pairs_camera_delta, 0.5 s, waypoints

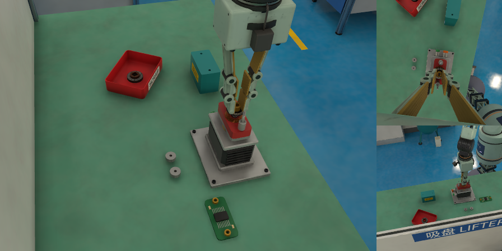R 106 -55 810, -3 69 73, 96 -17 21, 18. Base. Camera 732, 3 -68 -73

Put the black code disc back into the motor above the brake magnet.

position x=+0 y=+8 z=+8 rotation rx=+0.0 ry=+0.2 rz=-0.3 grip=-8 | base forward=+0 left=+0 turn_left=+0.0
